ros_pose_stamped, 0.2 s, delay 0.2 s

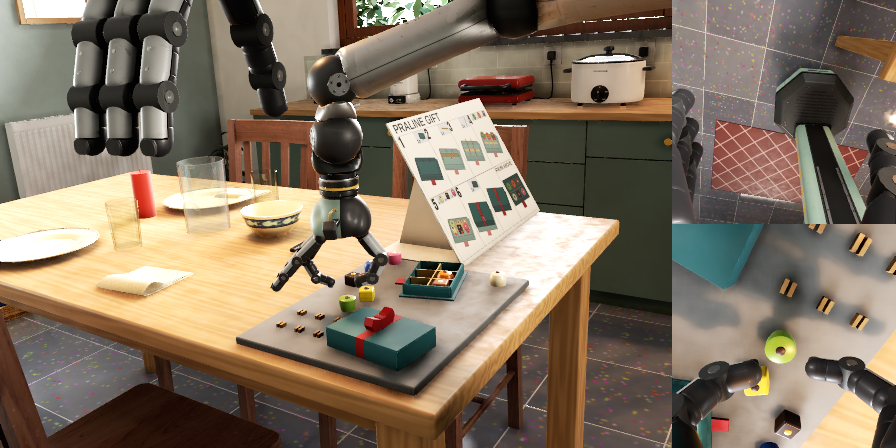R 602 -279 51, 1 1 -100, 94 35 1, 30, tips 0 -25 129, 23 103 129, 0 23 130, -23 102 129. L 424 237 388, 0 0 -100, 0 -100 0, 126, tips 0 76 145, 23 -74 147, 0 -74 147, -23 -74 147. Base. Camera 172 562 424, 44 -85 -28, -89 -44 -7
right_pose: {position: {x: 0.6019, y: -0.2785, z: 0.0511}, orientation: {x: -0.571, y: -0.821, z: -0.006, w: 0.000}}
right_gripper: {position: 0.0296}
right_thumb: {thumb_x: 0.0000, thumb_y: -0.0248, thumb_z: 0.1292}
right_index: {index_x: 0.0230, index_y: 0.1030, index_z: 0.1287}
right_middle: {middle_x: 0.0000, middle_y: 0.0226, middle_z: 0.1304}
right_ring: {ring_x: -0.0230, ring_y: 0.1024, ring_z: 0.1293}
left_pose: {position: {x: 0.4237, y: 0.2375, z: 0.3877}, orientation: {x: 1.000, y: 0.001, z: -0.001, w: 0.000}}
left_gripper: {position: 0.1261}
left_thumb: {thumb_x: 0.0000, thumb_y: 0.0757, thumb_z: 0.1449}
left_index: {index_x: 0.0230, index_y: -0.0741, index_z: 0.1465}
left_middle: {middle_x: 0.0000, middle_y: -0.0741, middle_z: 0.1465}
left_ring: {ring_x: -0.0230, ring_y: -0.0741, ring_z: 0.1465}
base: {forward: 0.0000, left: 0.0000, turn_left: 0.000}

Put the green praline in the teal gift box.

right_pose: {position: {x: 0.6012, y: -0.2785, z: 0.0328}, orientation: {x: -0.568, y: -0.823, z: -0.005, w: 0.001}}
right_gripper: {position: 0.0294}
right_thumb: {thumb_x: 0.0000, thumb_y: -0.0246, thumb_z: 0.1293}
right_index: {index_x: 0.0230, index_y: 0.1032, index_z: 0.1288}
right_middle: {middle_x: 0.0000, middle_y: 0.0224, middle_z: 0.1307}
right_ring: {ring_x: -0.0230, ring_y: 0.1025, ring_z: 0.1292}
left_pose: {position: {x: 0.4236, y: 0.2375, z: 0.3878}, orientation: {x: 1.000, y: 0.001, z: -0.001, w: 0.000}}
base: {forward: 0.0000, left: 0.0001, turn_left: 0.000}
